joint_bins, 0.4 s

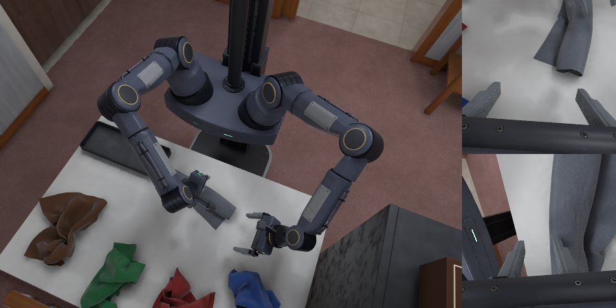R joints -8 72 30 72 -21 83 -36, 396 54 871, -61 8 -79, 78 -11 -62, 41. L joints 47 54 34 84 -5 58 -110, 500 245 856, 0 -71 -71, -100 0 0, 110. Torso joints 528. Base. Camera 798 261 1940, -45 -13 -88, -36 93 5

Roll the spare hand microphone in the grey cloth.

130 135 126 143 129 112 130 1 128 128 128 128 128 128 128 255 128 128 128 128
